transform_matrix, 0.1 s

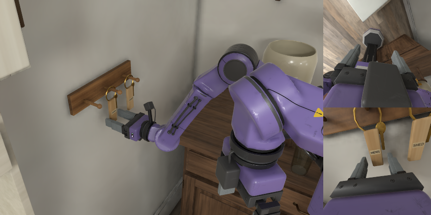R 567 -638 1087, 71 -71 0, -71 -71 0, 58. L 424 -27 1297, 0 0 -100, 0 -100 0, 94. Camera 626 252 1702, -21 -81 -54, -97 24 1
right matrix: -0.004 -0.705 0.709 0.567 0.001 -0.709 -0.705 -0.638 1.000 -0.002 0.003 1.087; gripper: 0.058
left matrix: 1.000 0.000 0.000 0.424 0.000 -1.000 0.000 -0.027 0.000 0.000 -1.000 1.297; gripper: 0.094

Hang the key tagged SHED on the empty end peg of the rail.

right matrix: -0.004 -0.706 0.708 0.528 0.002 -0.708 -0.706 -0.625 1.000 -0.002 0.004 1.088
left matrix: 1.000 0.000 0.001 0.424 0.000 -1.000 -0.001 -0.027 0.001 0.001 -1.000 1.297
